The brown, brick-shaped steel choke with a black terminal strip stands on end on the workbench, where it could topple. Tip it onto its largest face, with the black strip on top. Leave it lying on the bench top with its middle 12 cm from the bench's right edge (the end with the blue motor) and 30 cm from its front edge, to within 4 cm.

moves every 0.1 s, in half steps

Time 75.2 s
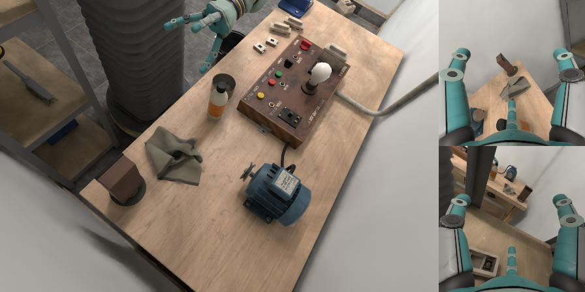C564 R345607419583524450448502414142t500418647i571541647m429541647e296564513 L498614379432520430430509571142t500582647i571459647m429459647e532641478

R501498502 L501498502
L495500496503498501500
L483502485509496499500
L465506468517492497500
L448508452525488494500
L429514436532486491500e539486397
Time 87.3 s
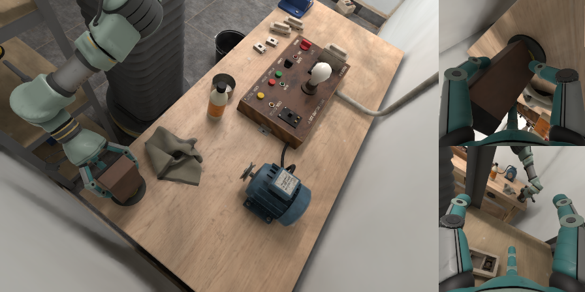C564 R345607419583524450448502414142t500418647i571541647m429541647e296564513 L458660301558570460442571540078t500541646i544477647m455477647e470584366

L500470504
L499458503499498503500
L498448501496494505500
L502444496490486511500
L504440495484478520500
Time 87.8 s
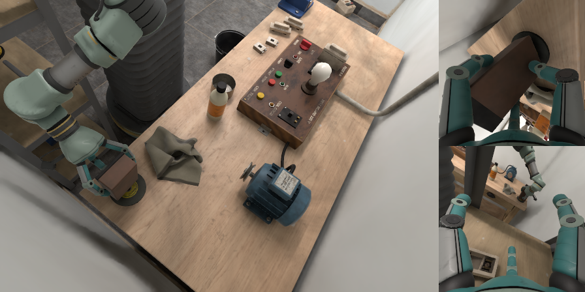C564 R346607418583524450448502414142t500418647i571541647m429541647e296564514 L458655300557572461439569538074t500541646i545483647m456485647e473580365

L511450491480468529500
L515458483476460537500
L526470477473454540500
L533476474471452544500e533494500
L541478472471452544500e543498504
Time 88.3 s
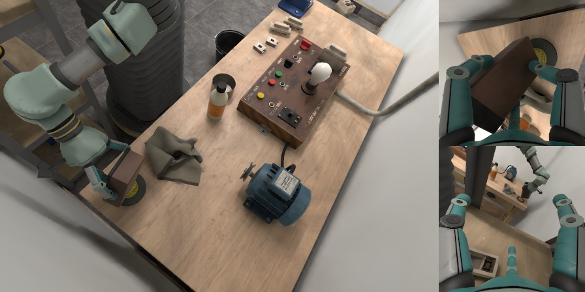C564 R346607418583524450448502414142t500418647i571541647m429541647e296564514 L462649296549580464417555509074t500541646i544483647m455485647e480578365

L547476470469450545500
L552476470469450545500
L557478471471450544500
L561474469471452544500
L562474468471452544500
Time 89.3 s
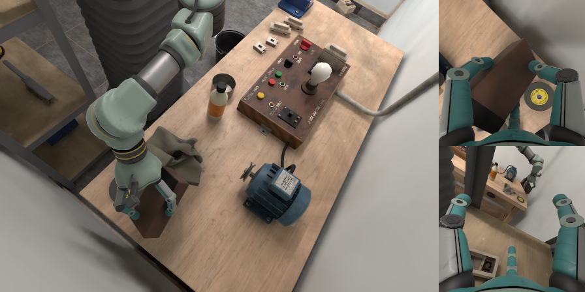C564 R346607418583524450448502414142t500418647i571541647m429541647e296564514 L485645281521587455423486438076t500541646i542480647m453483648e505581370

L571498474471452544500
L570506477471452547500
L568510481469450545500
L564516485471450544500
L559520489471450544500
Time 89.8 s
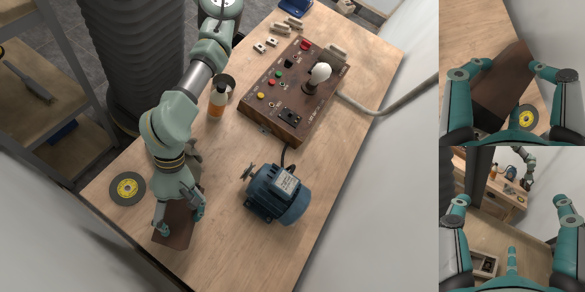C564 R346607418583524450448502414142t500418647i571541647m429541647e296564514 L499649274511581443458452423077t500541646i541478647m453481648e514586375

L552524493472452546500
L547526496473454543500
L538528500477460538500
L528528503480466532500
L519526504486474523500
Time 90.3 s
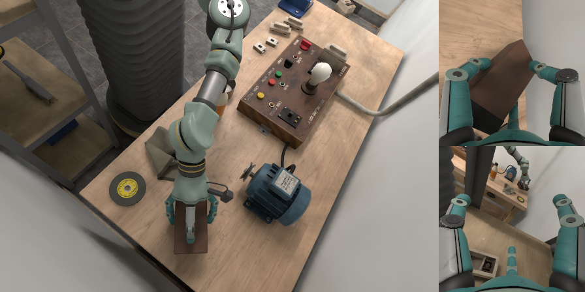C564 R346607418583524450448502414142t500418647i571541647m429541647e296564514 L508656272508573432499432426078t500541646i543476647m454479648e519593379

L510522508491484515500
L504512507
L501504509
hold
L498490508
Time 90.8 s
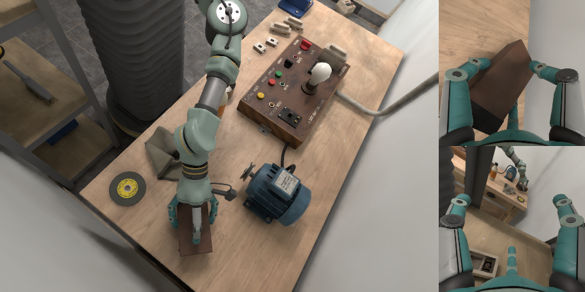C564 R346607418583524450448502414142t500418647i571541647m429541647e296564514 L510661271508571430509429430078t500541646i543476647m454478648e519596379

hold
hold
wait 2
L496486509
L495484510
hold
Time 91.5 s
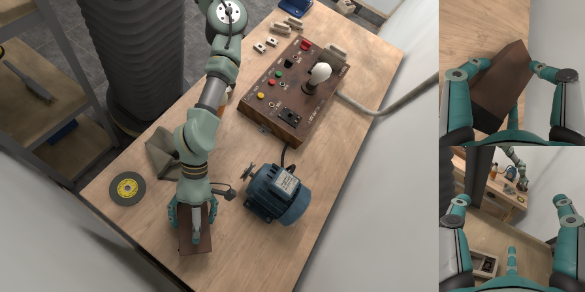C564 R346607418583524450448502414142t500418647i571541647m429541647e296564514 L510661272508571430508430430078t500541646i543476647m454478648e519596379

hold
hold
hold
L498492508
L498496508
L498504508
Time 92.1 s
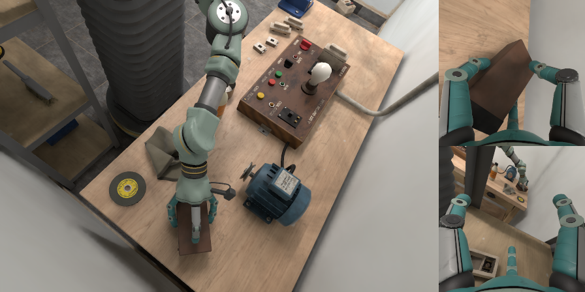C564 R346607418583524450448502414142t500418647i571541647m429541647e296564514 L510662272508571430508430430078t500541646i543476647m454478648e519596380

L498510508
L498514508
L498514508
L498512508
L500508507
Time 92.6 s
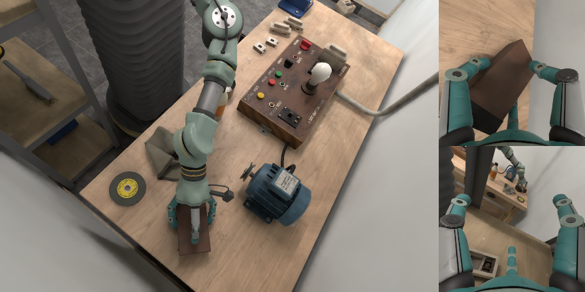C564 R346607418583524450448502414142t500418647i571541647m429541647e296564514 L510666272508571430508429430078t500541646i543476647m454478648e517599379

L498504508
L498502508
hold
hold
hold
hold
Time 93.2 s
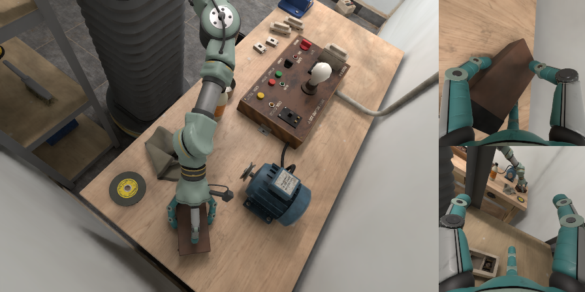C564 R346607419583524450448502414142t500418647i571541647m429541647e296564513 L509667272508571430508430430077t500541646i543479647m454481647e515600379

hold
L500502504i475507495m527506495
L499500503i500500501m500499500
L499498503t500502500i501499500m499498500
L499494503t500503500i502497500m498497500
L499492503t500505500i502497500m498497500
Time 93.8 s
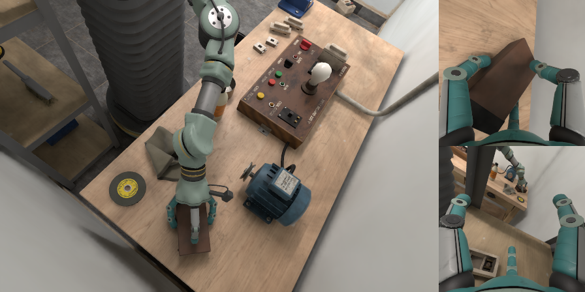C564 R346607419583524450448502414142t500418647i571541647m429541647e296564513 L509667272508571430508430429082t500543646i547478647m452480647e515600379

L500490504t500512500i505494500m495494500
L500484507t500519500i513488499m489488499
L499478510t500524500i518486499m483485499
L499466513t500527500i519487500m484487500
L497454518i514491500m487490500
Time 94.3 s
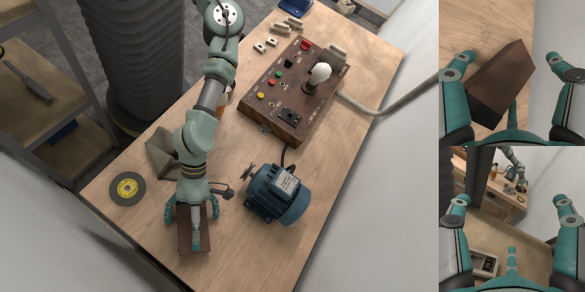C564 R346607419583524450448502414142t500418647i571541647m429541647e296564513 L509664273508571430508430429137t500576647i567462647m433463647e517598379

L497438525t500509500
L496424535t500504500
L496412545t500503500m500499500
L494406554t500501500i499500500
L492414555
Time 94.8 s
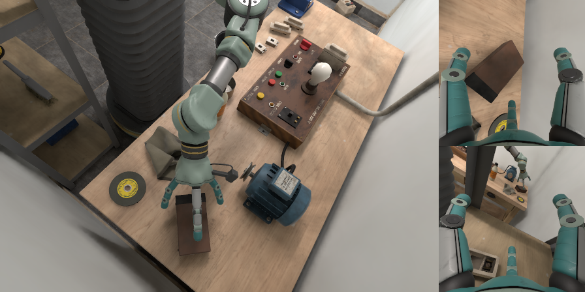C564 R346607419583524450448502414142t500418647i571541647m429541647e296564513 L509649280508571430508429430142t500582647i571459647m429459647e529589384

L492424550
L495442541
L496456531
L498474520
hold
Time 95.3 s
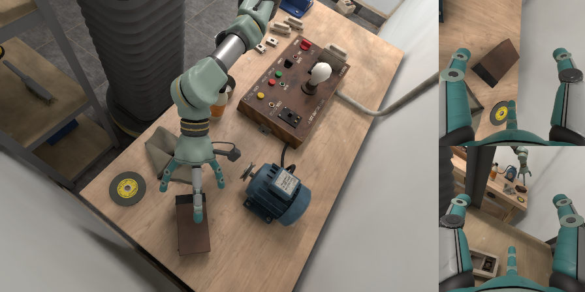C564 R346607419583524450448502414142t500418647i571541647m429541647e296564513 L508639287508571430508430430142t500582647i571459647m429459647e536582389

hold
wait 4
L501498502
hold
hold
hold
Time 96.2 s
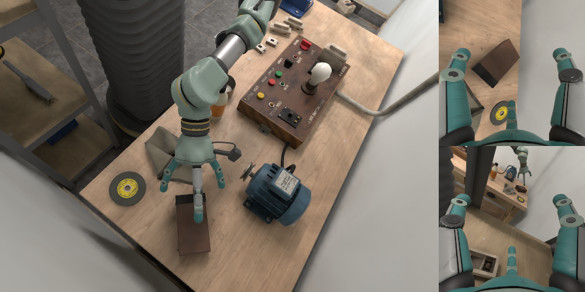C564 R346607419583524450448502414142t500418647i571541647m429541647e296564513 L508639287508571430508430429142t500582647i571459647m429459647e536582389

L499496503
hold
hold
hold
hold
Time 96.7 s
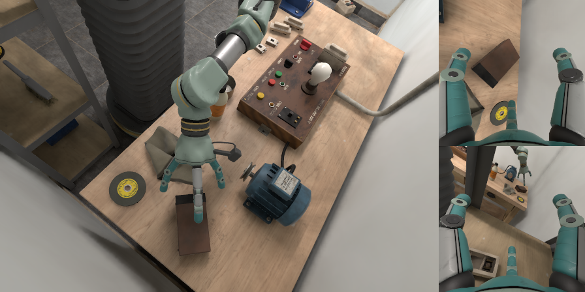C564 R346607419583524450448502414142t500418647i571541647m429541647e296564513 L508639287508571430508430429142t500582647i571459647m429459647e536582389

done
